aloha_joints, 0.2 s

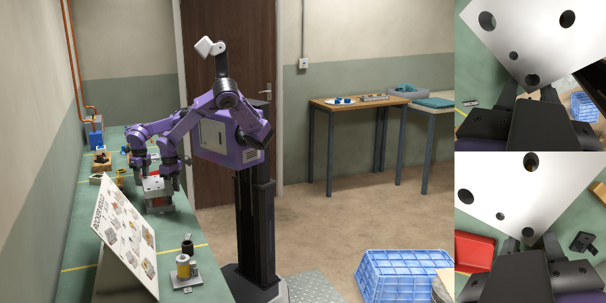R joints 69 45 112 119 -53 -130 5, 441 -141 90, 0 -1 -100, 93 37 0, 42. L joints 141 12 44 118 -33 -58 16, 403 51 91, -1 1 -100, -92 -38 0, 41. Torso joints 733. Base. Camera 1205 1410 755, -60 -74 -31, -77 64 -4
[2.458, 0.208, 0.765, 2.055, -0.568, -1.008, 0.281, 0.43, 1.213, 0.790, 1.963, 2.070, -0.928, -2.276, 0.079, 0.44, 0.733, 0.000, 0.000, 0.000]

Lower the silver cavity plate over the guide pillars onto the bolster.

[2.460, 0.196, 0.782, 2.050, -0.569, -0.999, 0.280, 0.40, 1.218, 0.782, 1.961, 2.077, -0.921, -2.262, 0.097, 0.40, 0.733, 0.000, 0.000, 0.000]
